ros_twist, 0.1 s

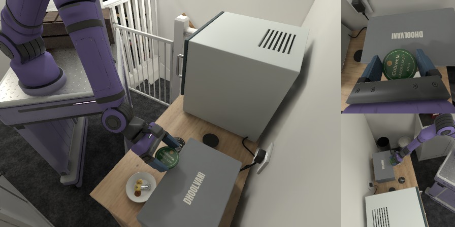R 769 409 1002, 49 66 -57, 80 -60 0, 76. Camera 1046 345 1493, -67 17 -73, 23 97 2

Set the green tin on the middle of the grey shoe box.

twist: {linear: {x: 0.169, y: 0.110, z: -0.014}, angular: {x: -0.01, y: 0.01, z: -0.14}}
gripper: {position: 0.066}
